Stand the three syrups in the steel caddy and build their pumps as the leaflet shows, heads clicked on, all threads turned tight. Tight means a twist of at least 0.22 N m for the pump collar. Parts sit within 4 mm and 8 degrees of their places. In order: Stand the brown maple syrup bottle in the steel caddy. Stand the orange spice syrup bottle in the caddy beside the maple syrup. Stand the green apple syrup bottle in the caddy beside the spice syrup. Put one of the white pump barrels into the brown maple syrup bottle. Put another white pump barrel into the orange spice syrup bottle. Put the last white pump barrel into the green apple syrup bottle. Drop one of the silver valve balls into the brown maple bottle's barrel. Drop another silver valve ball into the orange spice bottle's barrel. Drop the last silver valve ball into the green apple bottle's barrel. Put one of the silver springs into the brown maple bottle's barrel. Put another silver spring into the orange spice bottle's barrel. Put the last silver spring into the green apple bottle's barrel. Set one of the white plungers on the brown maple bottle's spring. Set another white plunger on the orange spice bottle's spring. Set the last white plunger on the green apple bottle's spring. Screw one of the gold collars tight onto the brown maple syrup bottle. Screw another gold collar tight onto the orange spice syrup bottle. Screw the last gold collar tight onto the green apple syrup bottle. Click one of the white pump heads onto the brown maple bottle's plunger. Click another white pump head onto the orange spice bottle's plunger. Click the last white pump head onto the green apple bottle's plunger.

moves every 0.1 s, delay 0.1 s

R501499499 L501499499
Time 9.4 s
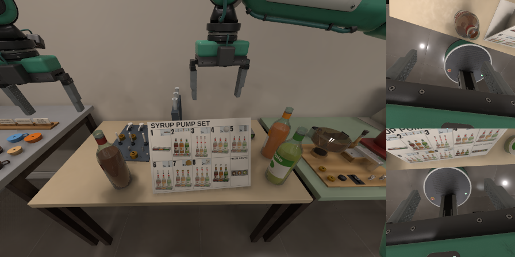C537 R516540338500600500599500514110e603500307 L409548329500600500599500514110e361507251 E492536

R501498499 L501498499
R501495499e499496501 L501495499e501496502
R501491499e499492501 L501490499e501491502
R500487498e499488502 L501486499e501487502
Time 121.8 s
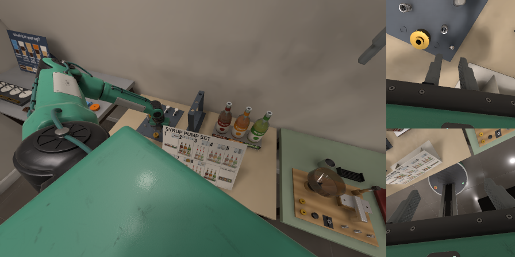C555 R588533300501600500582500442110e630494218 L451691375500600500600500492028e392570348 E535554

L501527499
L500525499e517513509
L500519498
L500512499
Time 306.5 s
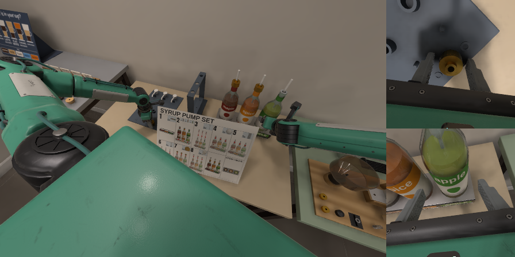C555 R595632355525563574595500467090e634545257 L435671378500600500512500401054e376560334 E535554

hold
hold
L500499498500500500460
L500499499500500500460
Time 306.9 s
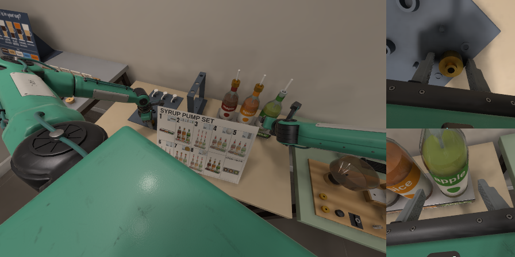C555 R595632355525563574595500467090e634545257 L435672378500600500512500401042e376560334 E535554

L500498499500500500460
L501498499500500500490
L501497499500500500490
L500493499500500500490
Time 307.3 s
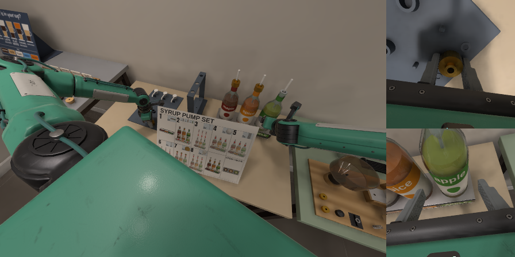C555 R595632355525563574595500467090e634545257 L435671378500600500512500401036e376560334 E535554

L500485499
L501472499
L502460499500499500500
L505450498500497500500
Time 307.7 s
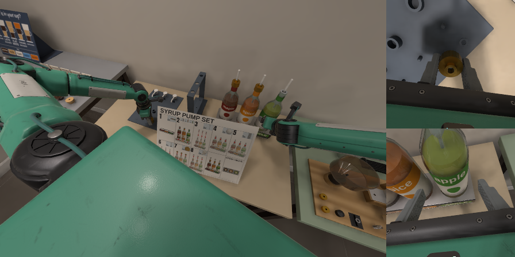C555 R595632355525563574595500467090e634545257 L436660378500600500512500401036e372558329 E535554

L509444498500496500500
L514444498500493501500
L519445498499491501500
L525447498499488500500
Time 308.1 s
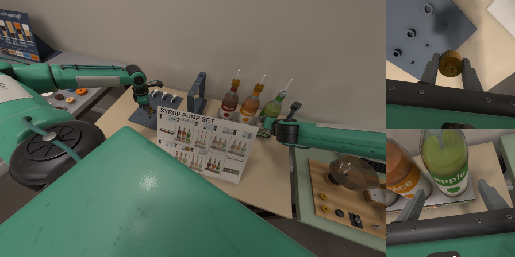C555 R595632355525563574595500467090e634545257 L442636378500600500522500403036e369556325 E535554

L531450498500485500500
L537455497500482500500
L542459496499480500500
L546465496499478500500
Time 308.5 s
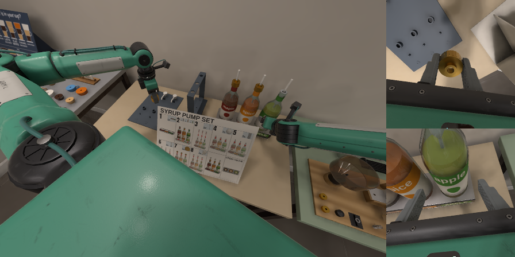C555 R595632355525563574595500467090e634545257 L457616377500600500547500412036e375556334 E535554

Re499502501 L550469497500476500500e534493536
L554474497500474500500
L555478496500473500500
L556481495499472500500
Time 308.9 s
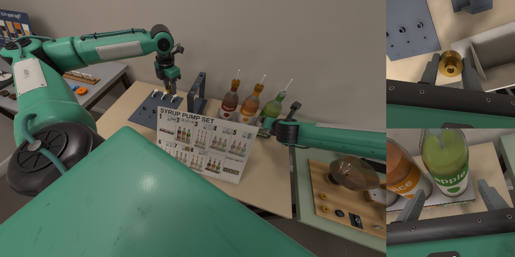C555 R595632355525563574595500467090e634546257 L480605376499600500577500436036e391553349 E535554

L556481495500472500500
L555482495500473500500e551488528
L555482495500473499500e552488524
L555482496500472499500e552488520
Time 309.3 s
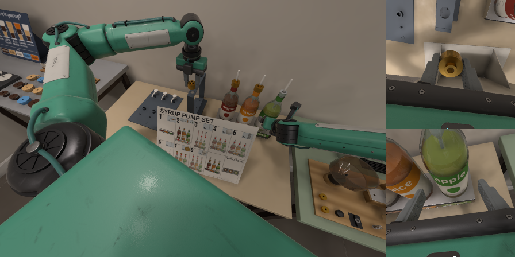C555 R595632355525563574595500467090e633546257 L504598375499600500596501473036e413549361 E535554

L556482496500472499500
L555482496500473500500
R500499499 L555482495500473500500
L555482496501472500500
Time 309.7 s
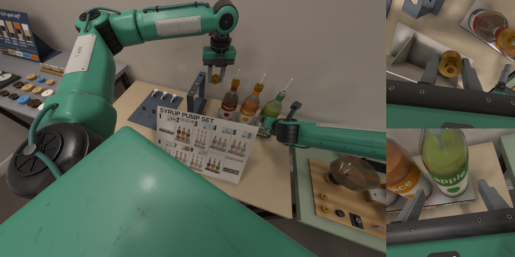C555 R595632355525563574595500467090e633545257 L528590374499600499599501515036e437543367 E535554

L556481496501472500500e556484502
L555481496500473499500
L554482496500473499500
L555482496501472500500
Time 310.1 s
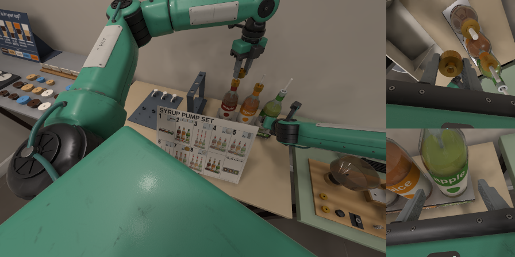C555 R595631355525563574595500467090e633545257 L553582373500600499584501555036e461537367 E535554

L555482496501473500500
L556481496500472499500
L554483496500473499500e557488479
L549486497501475500500
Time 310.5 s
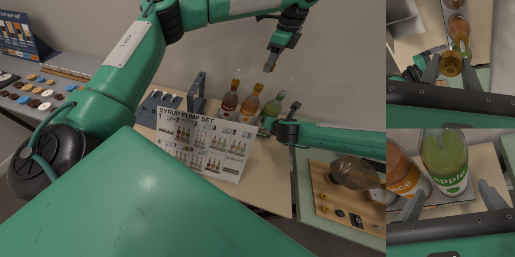C556 R595632355525563574595500467090e633545257 L577574372499600499554502584036e486532360 E535554

L542492497501479500500
L531506498501484499500
L519518500501490499500
L508520501501495499500
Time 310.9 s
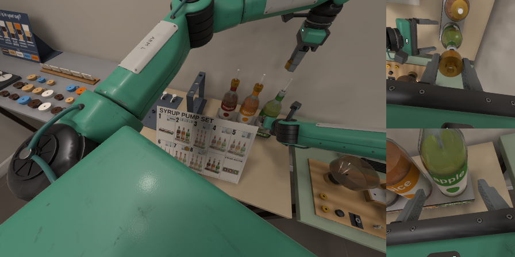C555 R595632355525563574595500467090e633545257 L592576371500600500531500595036e501533353 E535554

L502515500500498499500
L499508499
L498501499500500500500
hold
